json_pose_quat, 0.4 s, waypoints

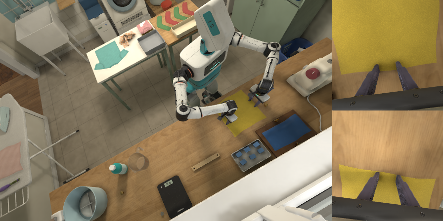R 441 -176 13, 0 0 -100, -98 18 0, 49. L 487 78 14, 0 0 -100, -98 18 0, 49. Base. Camera 611 -614 1230, -41 12 -90, 63 75 -18
{"right": {"position": [0.441, -0.176, 0.013], "rotation": [0.001, 0.639, -0.769, 0.000], "gripper": 0.049}, "left": {"position": [0.487, 0.078, 0.014], "rotation": [0.001, -0.639, 0.769, -0.002], "gripper": 0.049}, "base": [0.000, 0.000, 0.000]}

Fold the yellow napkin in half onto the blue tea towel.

{"right": {"position": [0.441, -0.176, 0.007], "gripper": 0.046}, "left": {"position": [0.487, 0.078, 0.008], "rotation": [0.001, -0.639, 0.769, 0.002], "gripper": 0.046}}
